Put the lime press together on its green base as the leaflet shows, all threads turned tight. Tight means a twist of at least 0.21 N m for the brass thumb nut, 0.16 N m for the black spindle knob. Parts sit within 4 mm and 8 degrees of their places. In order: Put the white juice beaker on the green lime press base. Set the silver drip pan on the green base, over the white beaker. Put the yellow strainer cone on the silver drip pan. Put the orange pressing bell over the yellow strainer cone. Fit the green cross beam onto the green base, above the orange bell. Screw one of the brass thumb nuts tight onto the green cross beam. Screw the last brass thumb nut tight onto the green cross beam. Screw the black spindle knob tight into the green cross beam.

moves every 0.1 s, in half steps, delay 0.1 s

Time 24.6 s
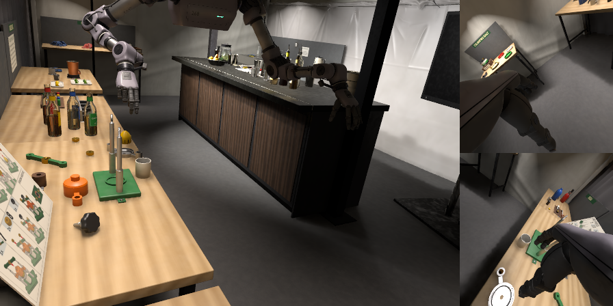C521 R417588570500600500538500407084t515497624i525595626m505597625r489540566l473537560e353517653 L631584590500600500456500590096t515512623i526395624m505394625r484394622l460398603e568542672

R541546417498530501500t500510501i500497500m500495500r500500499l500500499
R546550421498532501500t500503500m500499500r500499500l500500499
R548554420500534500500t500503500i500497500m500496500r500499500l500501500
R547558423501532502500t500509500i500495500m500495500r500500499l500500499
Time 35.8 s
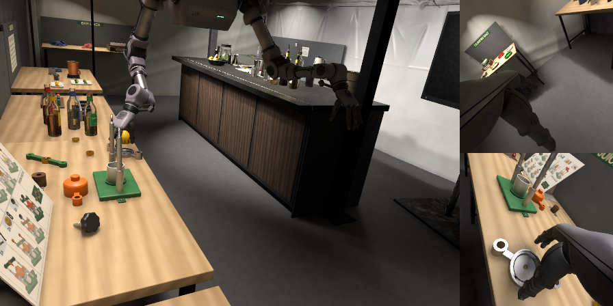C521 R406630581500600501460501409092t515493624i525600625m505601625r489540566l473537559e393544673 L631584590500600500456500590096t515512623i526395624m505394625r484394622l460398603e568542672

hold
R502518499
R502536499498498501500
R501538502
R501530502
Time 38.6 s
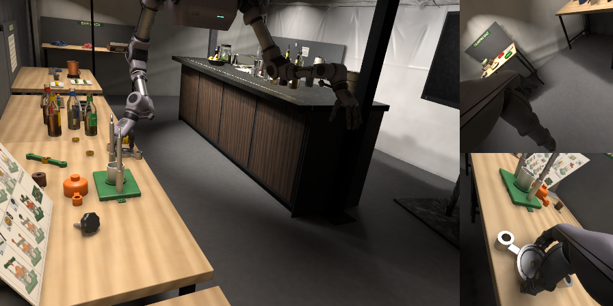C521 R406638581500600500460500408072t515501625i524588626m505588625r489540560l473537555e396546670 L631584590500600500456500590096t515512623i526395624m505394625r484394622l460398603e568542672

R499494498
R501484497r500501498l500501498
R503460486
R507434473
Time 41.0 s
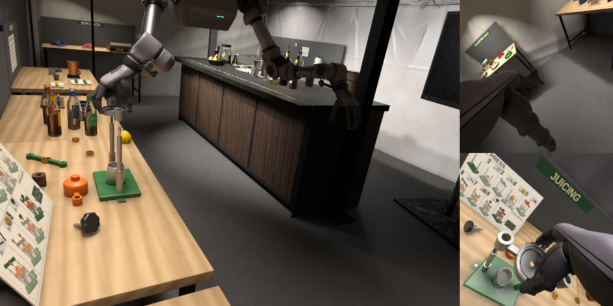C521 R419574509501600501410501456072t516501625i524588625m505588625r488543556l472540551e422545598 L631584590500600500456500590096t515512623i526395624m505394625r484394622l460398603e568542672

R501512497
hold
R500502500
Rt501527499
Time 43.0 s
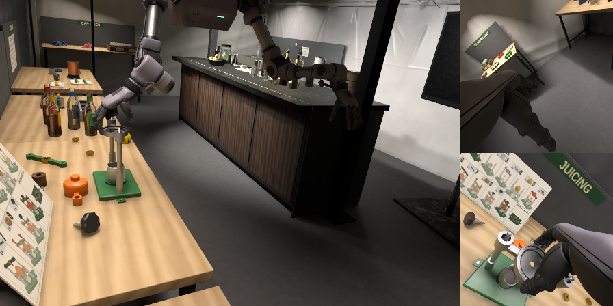C521 R420590508499600500410500456072t515501625i524587625m505588625r488543556l472540551e425546600 L631584590500600500456500590096t515512623i526395624m505394625r484394622l460398603e568542672

R499558498
R500562500
R500560500
R499554498
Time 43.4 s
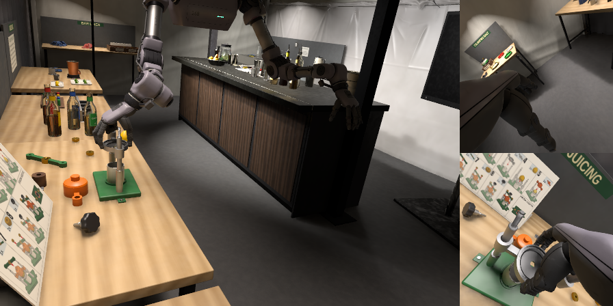C521 R420605509499600501410500456072t515500625i524587625m505588625r488543556l472540551e427546600 L631584590500600500456500590096t515512623i526395624m505394625r484394622l460398603e568542672

R500542500
R502528499
R501520497
R499512498
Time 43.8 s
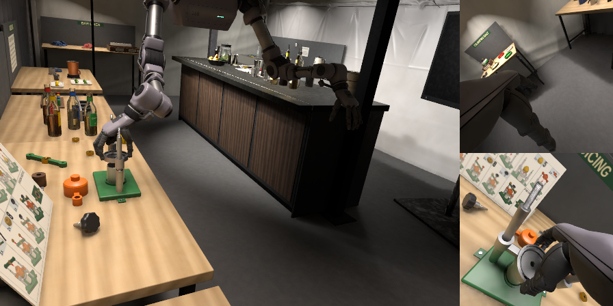C521 R420613508499600500410500456072t515500625i524587625m505588625r488543556l472540551e429545598 L631584590500600500456500590096t515512623i526395624m505394625r484394622l460398603e568542672

R500504500
R500502500
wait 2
Rt502520500i499490500m500491499
R500498500t501507501i500497500m500497500
Rt500499500i500501500m500501500
hold
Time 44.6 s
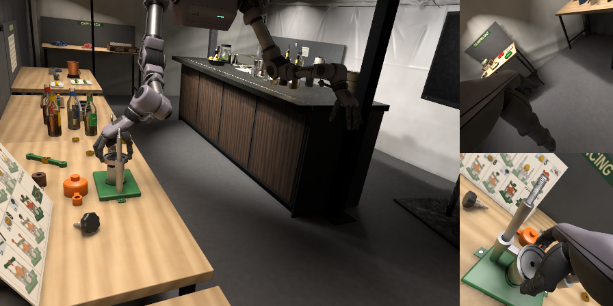C521 R420614508499600500410500456074t515499625i524588625m505588625r488543556l472540551e430545598 L631584590500600500456500590096t515512623i526395624m505394625r484394622l460398603e568542672

Ri500501500m500501500
Rt500499500
Rt500497500i500503500m500503500
Rt500494500i501508500m500508500r500499503l500499502
Rt500494500i501510500m500509500r500499505l501498505
Rt500497500m500507500r500499505l501497506
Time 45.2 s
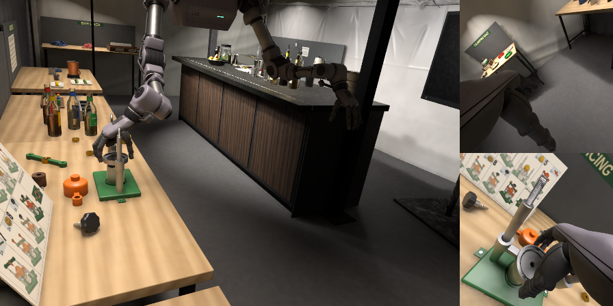C521 R420614508499600500410499456087t515493624i525594625m505595625r488542557l472540552e430545598 L631584590500600500456500590096t515512623i526395624m505394625r484394622l460398603e568542672

R500496500t500501500r500499506l500498505
R503488501r500499505l500500504
R505480501t500502500r500499504
R513474502l500500502
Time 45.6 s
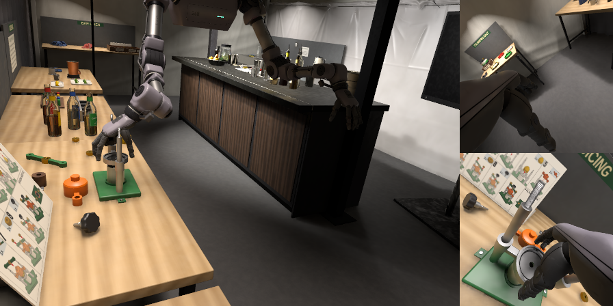C521 R420612508499600500410499456092t515493624i525600625m505600625r489541564l473538558e429545598 L631584590500600500456500590096t515512623i526395624m505394625r484394622l460398603e568542672

R526468505
R545460513
R558462531r500500501
R559472556
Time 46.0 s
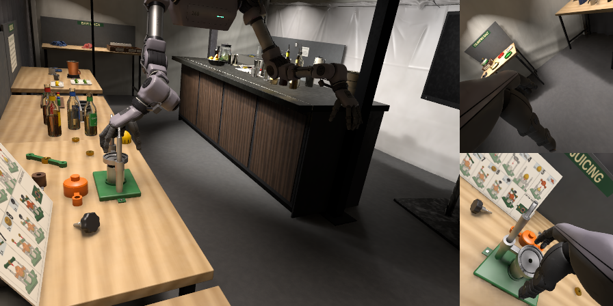C521 R427605510499600500410499456091t515494624i525600625m505600625r489540565l473537560e431546601 L631584590500600500456500590096t515512623i526395624m505394625r484394622l460398603e568542672

R549484582
R525500600
R499510608
R482516611
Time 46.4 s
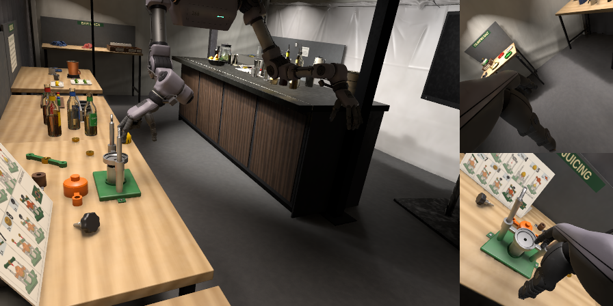C521 R435602528499600500410499456091t515494624i525600625m505600625r489540566l473537560e435552615 L631584590500600500456500590096t515512623i526395624m505394625r484394622l460398603e568542672

R471518608
R465520605
R460518601
R459518599
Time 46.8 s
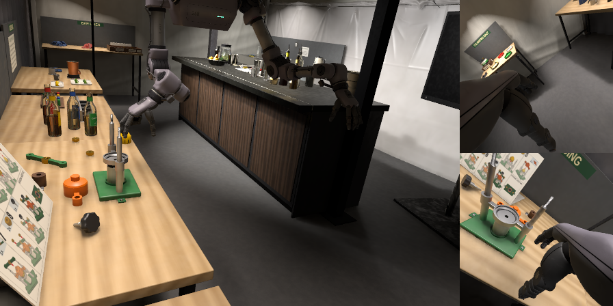C521 R429606551499600500410499456091t515494624i525600625m505600625r489540566l473537560e428556638 L631584590500600500456500590096t515512623i526395624m505394625r484394622l460398603e568542672

R456520598
R455520599
R454520598499498498500
R452520599
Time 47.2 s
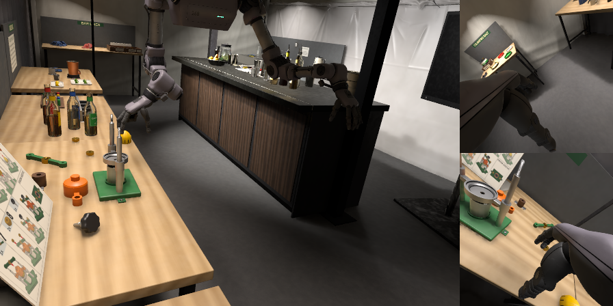C521 R419610572500600500410499456091t515494624i525600625m505600625r489540566l473537560e420555659 L631584590500600500456500590096t515512623i526395624m505394625r484394622l460398603e568542672

R451520597
R451520597
R451520594
R451522597
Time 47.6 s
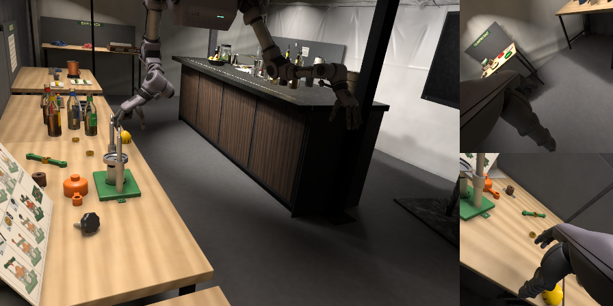C521 R409614593500600499411500455091t515494624i525600625m505600625r489540566l473537560e410547679 L631584590500600500456500590096t515512623i526395624m505394625r484394622l460398603e568542672

R450522593
R455522588
R461524575
R474524553
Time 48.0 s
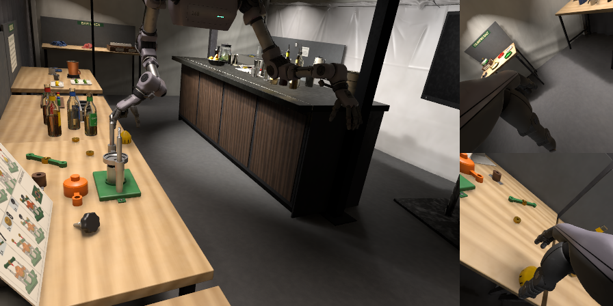C521 R400618611500600499411500455091t515494624i525600625m505600625r489540566l473537560e402535694 L631584590500600500456500590096t515512623i526395624m505394625r484394622l460398603e568542672

R485522533502500499500
R494512513
hold
hold
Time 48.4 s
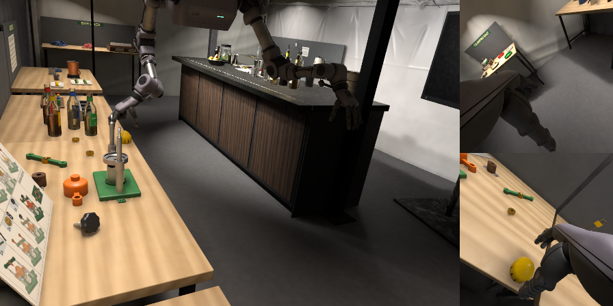C521 R396622619501600500411501455091t515494624i525600625m505600625r489540566l473537560e399531697 L631584590500600500456500590096t515512623i526395624m505394625r484394622l460398603e568542672

R500500500
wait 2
R500520500t500504500i500496500m500497500
R501538502t500507500i499493500m500494500
R503546501t500510500i499490500m500490500
